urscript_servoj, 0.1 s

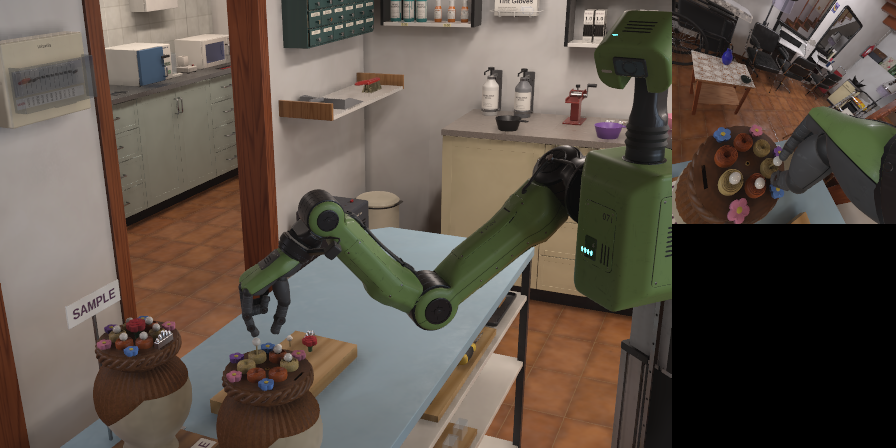R joints 49 4 92 -102 2, 658 -195 1110, 3 -3 -100, 100 -9 3, 9, tips 15 29 125, 16 63 126, 7 43 69, -10 41 64. Torso joints 762. Base. Camera 979 1012 1734, -33 -88 -33, -93 36 -3
servoj([0.8489, 0.0728, 1.6024, -1.7771, 0.0402])
rq_move(232)
set_thumb([0.015, 0.029, 0.125])
set_index([0.016, 0.063, 0.126])
set_middle([0.007, 0.043, 0.069])
set_ring([-0.010, 0.041, 0.064])
set_torso([0.762])
set_base([0.000, 0.000, 0.0000])

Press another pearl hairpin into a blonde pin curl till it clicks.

servoj([0.8413, 0.0729, 1.6007, -1.7688, 0.0406])
rq_move(233)
set_index([0.015, 0.063, 0.126])
set_middle([0.007, 0.042, 0.071])
set_ring([-0.010, 0.040, 0.065])
set_base([0.000, 0.000, 0.0001])
